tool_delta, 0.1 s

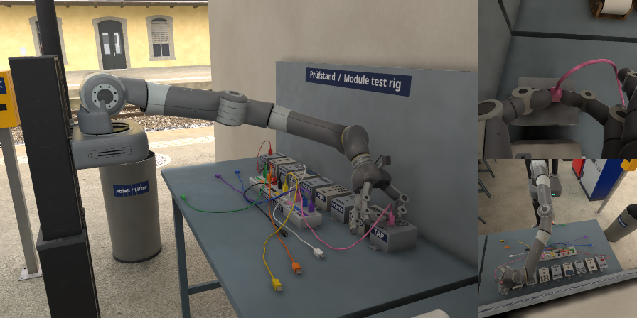R 406 471 968, 21 64 -74, -95 -4 -30, 9, tips 0 -19 156, 30 94 176, 0 13 159, -30 103 173. Base. Camera 554, -1 28 96, 100 3 0

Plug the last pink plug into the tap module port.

R494500506500500500491t500520488i500500500m500468477r500505497 B500500500
